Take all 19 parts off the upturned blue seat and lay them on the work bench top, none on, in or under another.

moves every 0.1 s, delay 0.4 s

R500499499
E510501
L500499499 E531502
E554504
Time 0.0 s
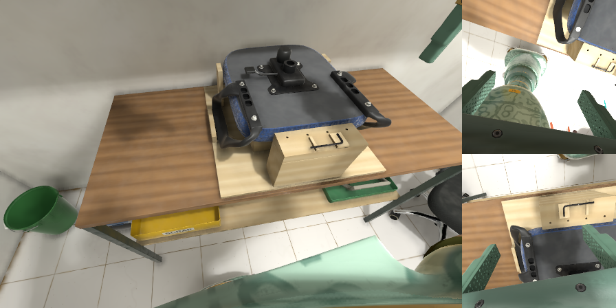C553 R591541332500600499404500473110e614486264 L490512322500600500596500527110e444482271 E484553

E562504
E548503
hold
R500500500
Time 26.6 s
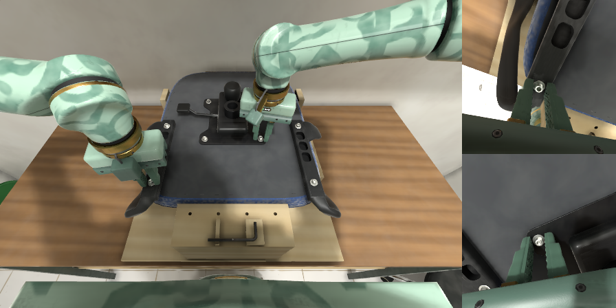C554 R517596331500600499405500530016e581518305 L456592298500600500600500506016e386522289 E500554

R500499500500479500500 L500500499500479500500
R500499500500456500500 L500500499500456500500
R500499500501446500500 L500500499500447500500
R500499499501445500500 L500500499501446500500
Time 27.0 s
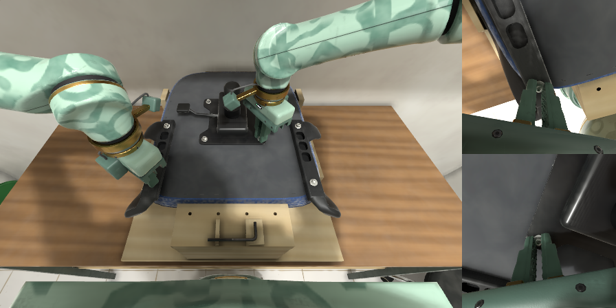C554 R517596331500600500446500584008e578512304 L456592298500600500581500441009e386519289 E500554

R500499499500446500500 L500500499501445500500
R501500499500446500500 L500500499500445500500
R501500499500446500500 L500500499500446500500
R501500499500445500500 L500500499500445500500
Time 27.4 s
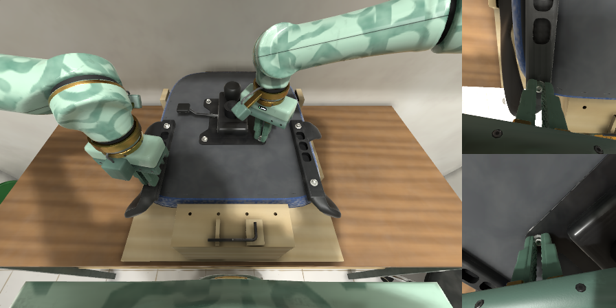C554 R517596331500600500410500544008e581517305 L456591298500600500600500491009e385522289 E500554

R501500499500446499500 L500500499501446500500e499507500
R502500499500446499500 L500500499501446500500
R502500499500445500500 L500500500500445500500
R502500499500446500500 L500500500500446500500
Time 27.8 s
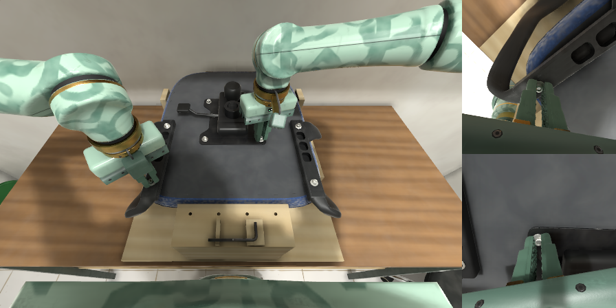C554 R517595331499600500407500463008e584525306 L456591298500600500573500568009e385526289 E500554

R502500499500446499500 L500500500501445500500
R502500499500445499500 L500500500501445501500
R502500499500445499500 L500499500501445501500
R502501499500446500500 L500499500501446500500
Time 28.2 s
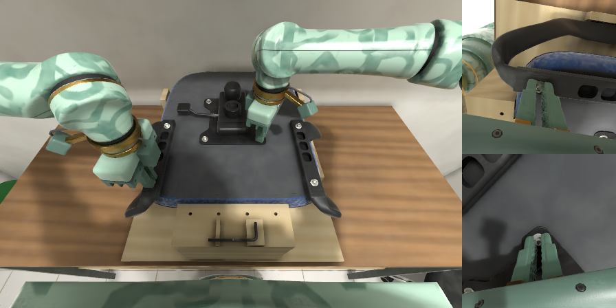C554 R516595331499600500465500406008e585532306 L456591298500600500499500600009e384530289 E500554

R502501499500445500500 L500499500501445500500
R502501499501446500500e500520498 L500499500500446501500
R502501499501446500500 L500499500500446501500
R502501499500445499500 L500499500501445501500
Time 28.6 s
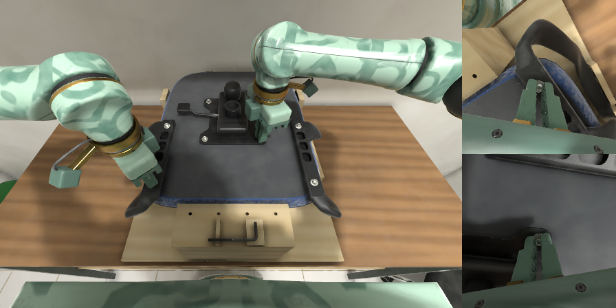C554 R516595331500600500546500411008e585539306 L456591298500600500425500566009e384535289 E500554

R502501499500445499500 L500499500501445501500
R502501499500446500500 L500499500500445500500
R502501499500446500500e496519497 L500499500500446500500
R502501499500446500500 L500499500500446501500
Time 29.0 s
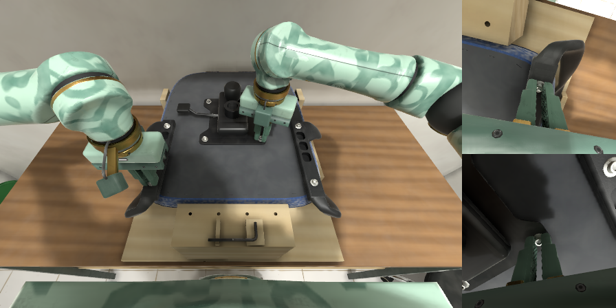C554 R516595331499600500597501475008e585547306 L456591298500600499401500489009e384541289 E500554

R502501499500445500500 L500499500501445501500
R501502499500445500500 L500499500501446501500
R501502498500445499500e493518497 L500499499500446500500
R501502498500450499500 L500499499500449500500
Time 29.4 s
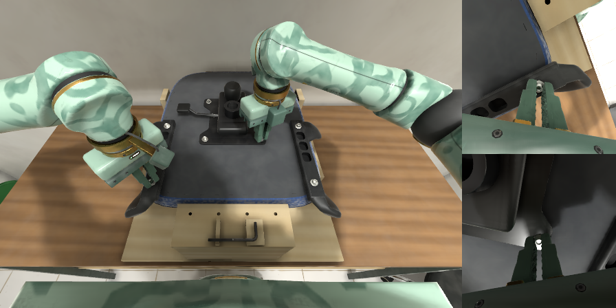C554 R516595331499600500584500555008e583554305 L456591298500600499442500419009e385547289 E500554

R501502498499468500500 L500499499500468500500
R501502498499489500500
L500499499500499501500
hold
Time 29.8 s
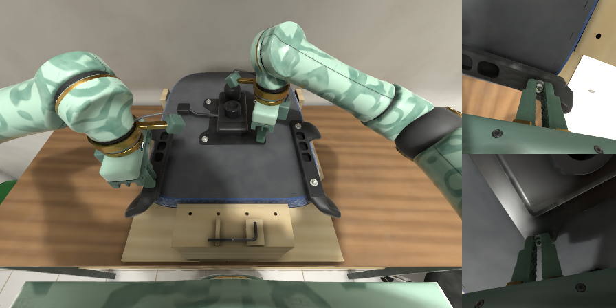C554 R517595331499600501516500599008e581561303 L456591298500600500521500402009e386553289 E500554

hold
R500499499500500500500
hold
hold
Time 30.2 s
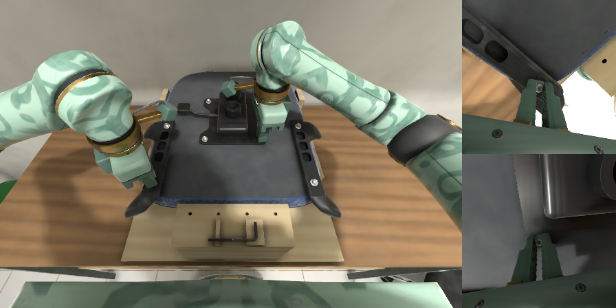C554 R517595331499600500487499599008e580563303 L456591298500600500548500412009e387555289 E500554

L500499499500500500500
R500500499500500500510 L500499499500500500510
R501501499500500500508 L500500499500500500508
R501502498500502499500 L500500499500501500500
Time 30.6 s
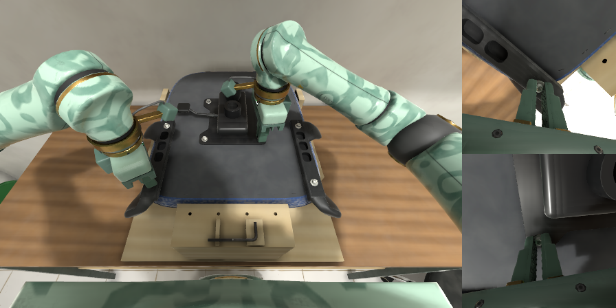C554 R516594331499600500487500599008e580563303 L456591298500600500547500412009e387555289 E500554

R501501498500519499500 L500500500500518500500
R500500499500541500500 L500500500500541500500
R500499500500552500500 L500500499500552500500
R500499500500554500500e505484503 L500499499500554500500
R500499500500555500500 L500499500500555500500
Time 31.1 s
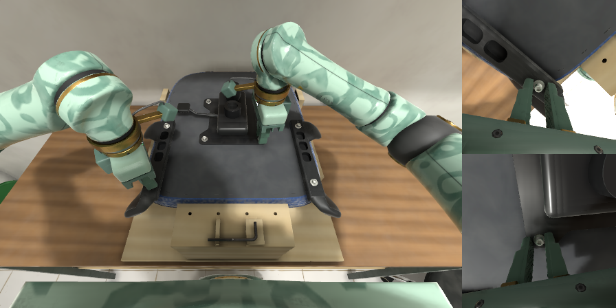C554 R517595331500600500488500599016e580564303 L456591298500600500547500412017e387555289 E500554

R500500499500555500500 L500499500500555500500
R500499500500554500500 L500499500499554500500
R500499500500554500500 L500499499499554500500
R500499500500555500500e503486502 L500500499500555499500
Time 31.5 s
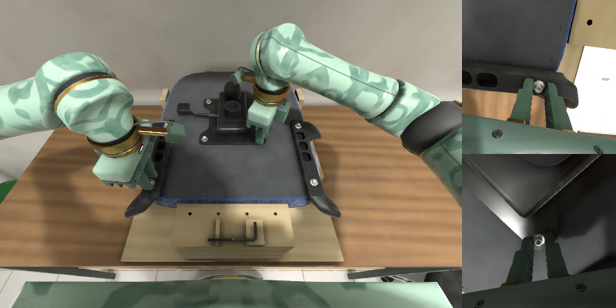C554 R517595331500600500555500583016e582557304 L456591298499600500478500402017e385549289 E500554

R500499499500555500500 L500500499500555499500
R500499499500554500500 L500499500500554500500
R500498500500554500500 L500499500500555500500
R500499500500555500500 L500499500500555500500
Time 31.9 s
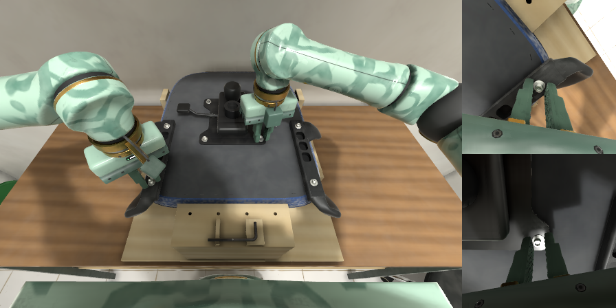C554 R517596331500600500599500514016e584549305 L456591298499600500413499451017e385543290 E500554

R499499500500555500500 L500499500500554500500
R499499500500554500500 L500500499499554500500
R500499500500554500500 L500500499499554500500
R500499499500555500500 L500499500500555500500
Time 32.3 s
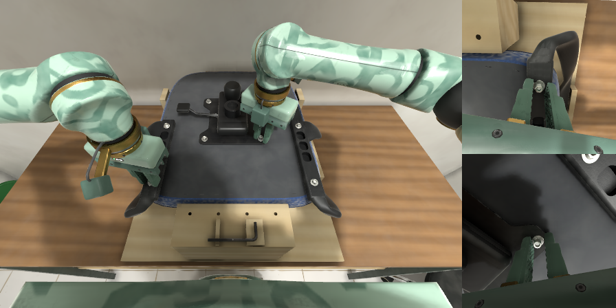C554 R517595331500600500577500436016e585542306 L456591298500600500405500532017e384537290 E500554

R500499499500554500500 L500499500500554500500
R500499500500554500500e497488500 L500499499500554500500
R500499500500554500500 L500500499499555500500
R500499500500554501500 L500500500499555500500
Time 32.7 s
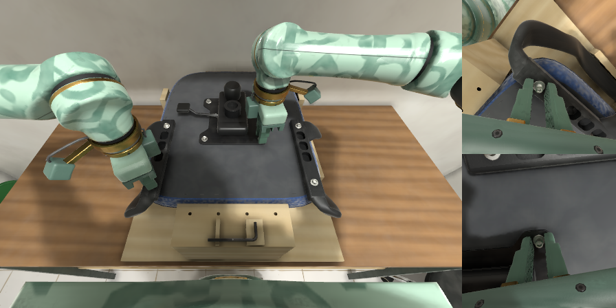C554 R517595331500600500504500400016e585534306 L456591298499600500460500592017e384532290 E500554

R500499499500554501500 L500499500499554500500
R500499499499554500500 L500499500500554500500
R500499500499554500500 L500500499500554500500
R499499500500555500500 L500499499499555500500
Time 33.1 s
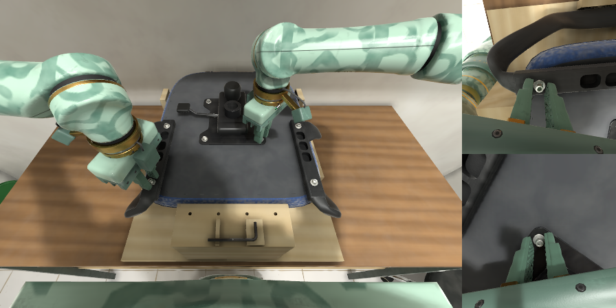C554 R517595331500600500429500430016e584528306 L456591298499600500542500591017e385528289 E500554

R500499499500555500500 L500499500499554500500
R500499499500554501500 L500500500500554500500
R499499500500553501484 L500500500500554500483
R500499500500535500500 L500499499499536500500
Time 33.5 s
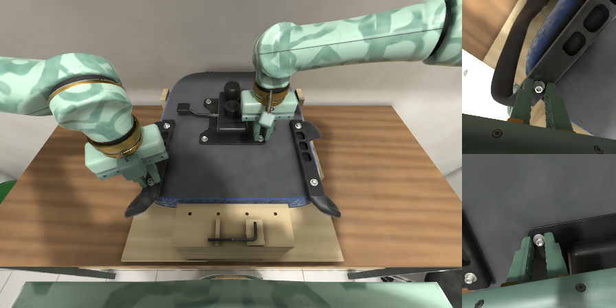C554 R517595331500600500400500506016e582521306 L456591298499600500595501530017e385523289 E500554

L500499499500512500500
R500499500500484500500 L500499499500484500500
R500499500501459500500 L500499499500459500500
R500499500501447500500 L500499499500447500500
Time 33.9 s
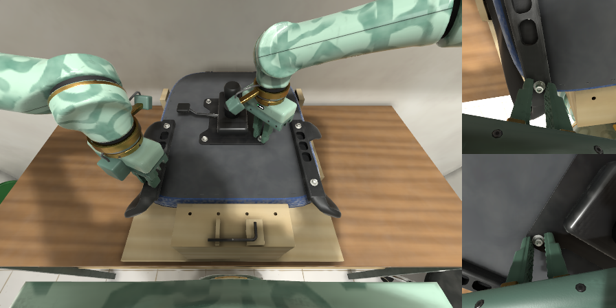C554 R517595331500600500437500578009e579513304 L456591298500600500587500450009e386520289 E500554

R500499500500445500500 L500499499500446500500
R500500500500446500500 L500499499501446500500
R501500500501446500500 L500499499501446500500
R501500499501446500500 L500499499500446500500
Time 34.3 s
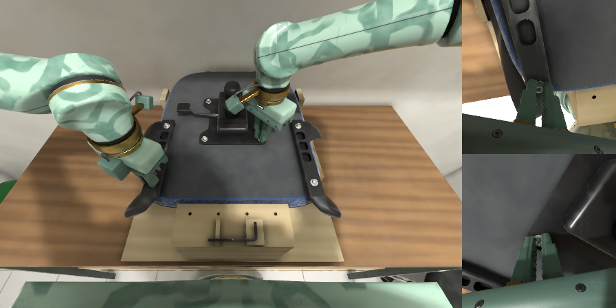C554 R517595331500600500424500565008e580514305 L456591298500600500594500467008e386521289 E500554

R501500499500446500500 L500499499500445500500
R501500499500445499500 L500499499500445500500e500505500
R501500499500445499500 L500499499500446500500
R501500499500446500500 L500499499501446500500
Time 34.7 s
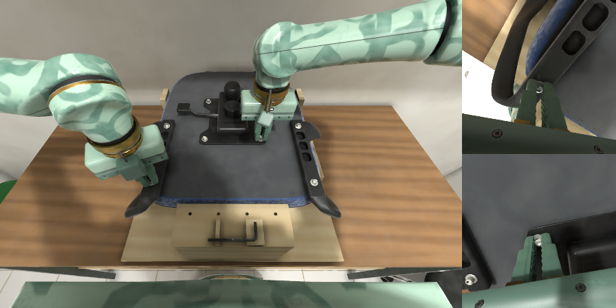C554 R517595331500600500401500487008e583522306 L456591298500600500588500548008e385525289 E500554

R502500499500446500500 L500499500501446500500
R502500499500446500500 L500499500500446500500
R502500499500446500500 L500499500500445501500
R502501499500446499500 L500499500501445501500
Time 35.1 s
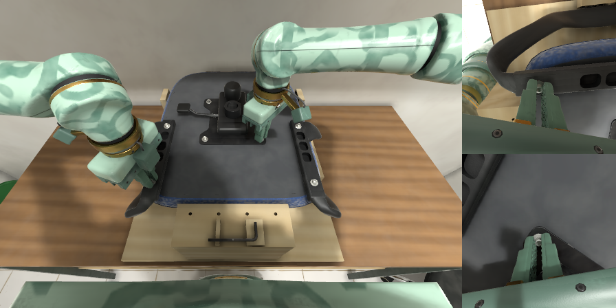C554 R516595331500600500444500417008e584530306 L456591298500600499524501597008e384528289 E500554

R502501499501445499500 L500499500501445501500
R502501499501445500500 L500499500501446500500
R502501499500446500500 L500499500501446500500
R502501499500446499500 L500499500500445501500
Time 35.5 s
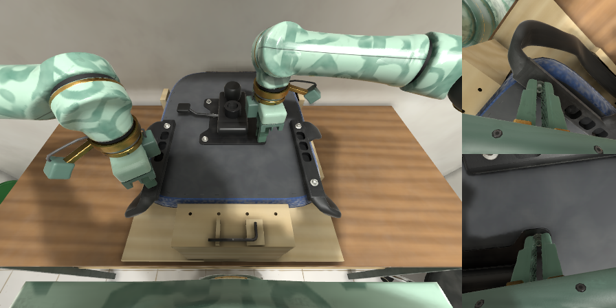C554 R516595331499600500523500403008e585537306 L456591298500600499444501583008e384533289 E500554

R502501499500445499500e499519498 L500499500500446501500
R502501499500445500500 L500499500501446501500
R502501499500445500500 L500499500501445501500
R502501499500446499500 L500499500500445500500
